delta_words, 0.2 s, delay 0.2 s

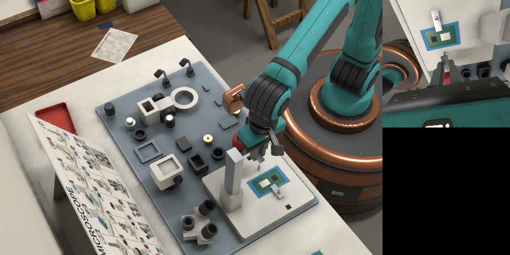R 150 1089 720, 0 100 1, -85 0 -53, 15. Camera 1183, -1 80 59, 100 2 0

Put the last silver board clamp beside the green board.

R right 11 down 26 near 16 cw 1 close 15
